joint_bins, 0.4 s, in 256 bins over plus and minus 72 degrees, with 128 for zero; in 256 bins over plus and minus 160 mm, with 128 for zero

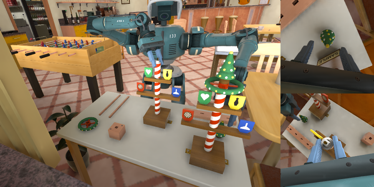R joints 120 29 -95 106 94 -64 -136, 477 2 324, 46 36 -81, 61 -79 -1, 27. L joints 105 39 -121 72 -71 74 -32, 562 298 108, 0 0 -100, 86 52 -1, 65. Torso joints 281. Base. Camera 1142 64 550, -85 -19 -49, -19 98 -5

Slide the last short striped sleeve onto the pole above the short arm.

127 128 127 129 127 129 129 48 128 128 128 128 128 128 128 151 128 128 128 128
